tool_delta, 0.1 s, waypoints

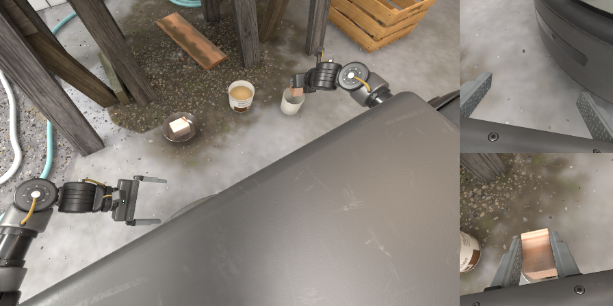R 264 649 624, -11 76 65, 99 0 16, 35. L -217 674 162, 79 61 11, -12 32 -94, 110. Camera 803, 0 90 44, 100 0 0

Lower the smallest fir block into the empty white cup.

R497500504500500500490 L500500500
